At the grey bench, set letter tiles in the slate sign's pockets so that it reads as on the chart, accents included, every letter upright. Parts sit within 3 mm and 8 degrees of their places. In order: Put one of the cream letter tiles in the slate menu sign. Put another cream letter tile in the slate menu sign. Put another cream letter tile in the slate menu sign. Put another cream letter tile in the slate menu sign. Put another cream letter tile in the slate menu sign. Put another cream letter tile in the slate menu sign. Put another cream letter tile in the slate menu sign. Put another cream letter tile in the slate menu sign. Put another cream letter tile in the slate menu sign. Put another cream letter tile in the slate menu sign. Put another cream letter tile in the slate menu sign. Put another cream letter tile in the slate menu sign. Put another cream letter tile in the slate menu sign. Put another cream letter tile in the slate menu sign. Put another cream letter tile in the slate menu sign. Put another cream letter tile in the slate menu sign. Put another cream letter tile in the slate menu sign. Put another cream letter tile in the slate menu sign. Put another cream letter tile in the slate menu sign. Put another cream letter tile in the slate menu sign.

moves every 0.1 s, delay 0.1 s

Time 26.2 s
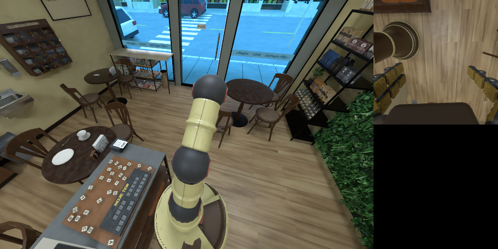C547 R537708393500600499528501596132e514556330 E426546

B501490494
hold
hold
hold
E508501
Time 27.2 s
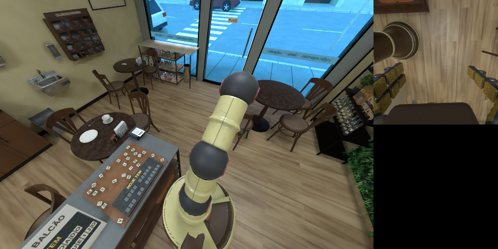C550 R579707377500600499552501585132e542556324 E441549

E652528
E651527
E639525
E616521
E585515
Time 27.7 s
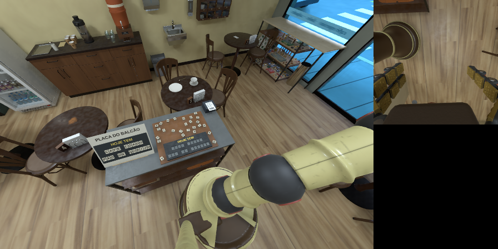C558 R661704277499600500597501525132e597552265 E485557

E550509
hold
hold
hold
hold
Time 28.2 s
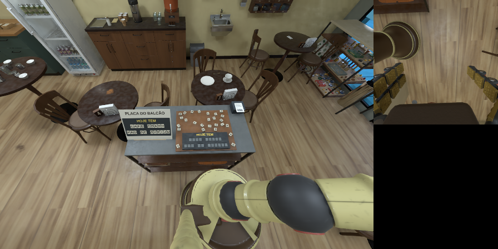C560 R668703238499600500600501502132e603552241 E498559

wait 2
R491499508
R483500518
R473500531
R465501540
R460502546
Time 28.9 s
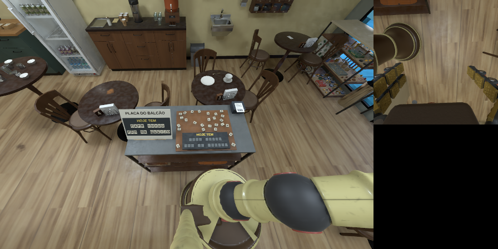C560 R661704246499600500600501501132e599550245 E498559

R458502549501499500500
R457502550
R457502549
R457502548
R457502548501499501500
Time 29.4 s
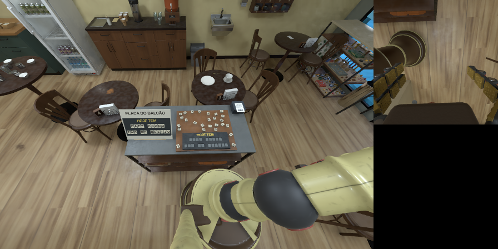C560 R641705271500600499600500502132e590546257 E498559

R457502549
R456502550
R456502549502499501500
R456502549
R457502549
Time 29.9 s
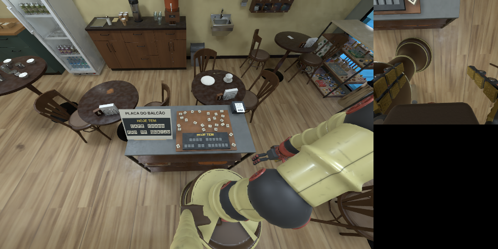C560 R619707297501600498600499503132e580545271 E498559

R457502549
R456502549
R456502549
R456502549
R457501549502499502500
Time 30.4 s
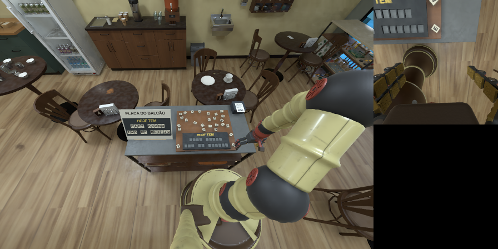C560 R598709324501600498600499503132e570547285 E498559

R457502549
R456502550
R456502549501499501500
R457501550
R457501549
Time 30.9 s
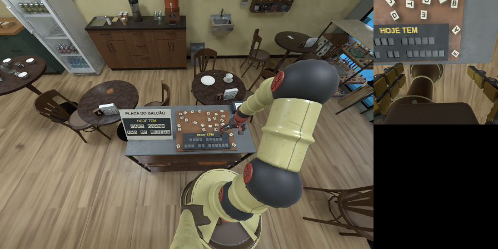C560 R576711350501600499600499504132e560551299 E498559

R457502549
R457502549
R457502550501499501500
R458502550
R458501549
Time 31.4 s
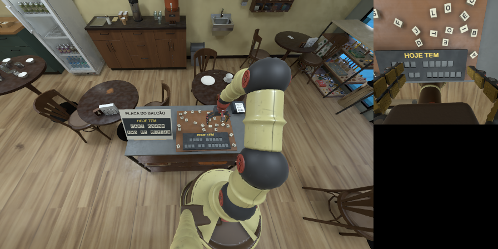C560 R554712376501600499600499505132e548559313 E498559

R461501546
R466501541502499501500
R475501530
R483499520
R493499509
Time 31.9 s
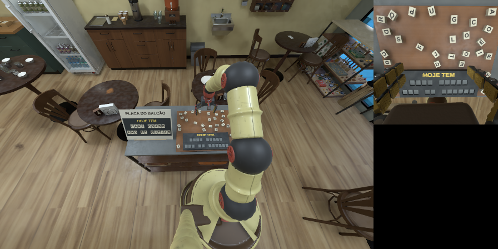C561 R536714398501600499600499506132e539569324 E498559

R499498503
hold
hold
hold
hold
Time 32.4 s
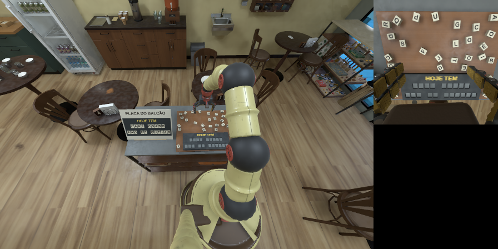C560 R534714402500600500600500506132e538571326 E498559

R502498498
R503497498
hold
hold
hold
R497496505500494500460
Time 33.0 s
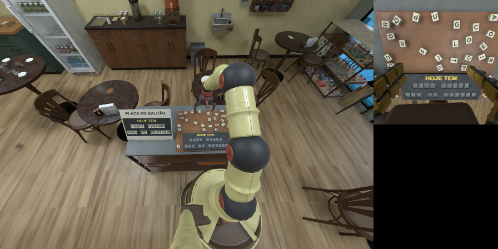C560 R534714401500600500600500506132e538570325 E498559

R493496512500486500460
R488505521500477500460
R484518528500471500500
R481529532500467500500
R480533535500465501460
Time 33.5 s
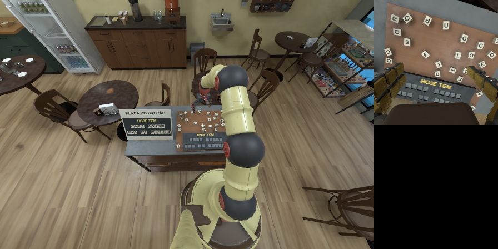C560 R529717410500600499593500536130e535578332 E498559

R480537534501463501460
R481539533502463501460
R482541530502466501460
R484540528502470501460
R487538521502477500460
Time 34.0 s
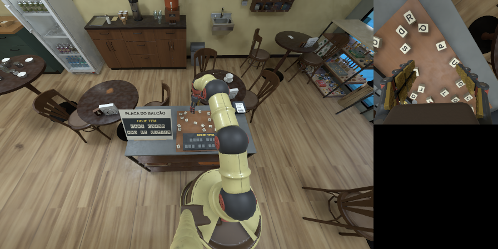C561 R519737428500600498551502586088e530605344 E498559

R492533514502484500460
R496519506
R500505501502498501500
hold
hold
